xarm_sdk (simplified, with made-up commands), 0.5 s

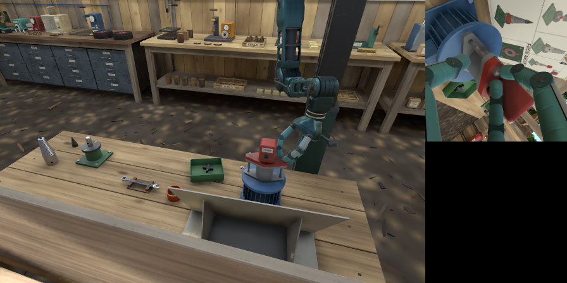R -8 399 208, 44 53 -72, 46 55 69, 33, tips 0 -47 153, 13 7 153, -12 7 152. Base. Camera 3 1066 692, 29 -78 -56, -94 -34 -1
arm.set_servo_cartesian([-7.9, 398.6, 207.8, 136.1, -0.2, 140.1])
arm.set_gripper_position(192)
arm.move_thumb(0.0, -46.6, 152.6)
arm.move_index(12.6, 7.2, 152.8)
arm.move_middle(-12.0, 6.9, 152.4)
base.move(0.0, 0.0, 0.0)

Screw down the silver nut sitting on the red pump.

arm.set_servo_cartesian([-12.3, 403.7, 200.4, 136.2, -0.1, 114.5])
arm.set_gripper_position(112)
arm.move_thumb(0.0, -46.7, 153.2)
arm.move_index(7.6, 4.7, 150.6)
arm.move_middle(-11.6, 6.4, 151.7)
base.move(0.1, 0.0, 0.0)
